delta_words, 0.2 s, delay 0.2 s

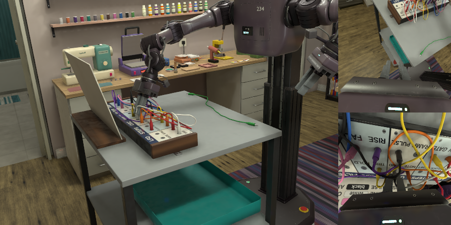R -149 414 1201, -38 86 -33, 66 0 -75, 10. L 380 284 942, -53 83 16, 12 -12 99, 22. Base. Camera 491, -2 33 94, 100 6 0

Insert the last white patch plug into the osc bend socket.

R left 1 tipaway 0 open 15 L right 0 B500500500
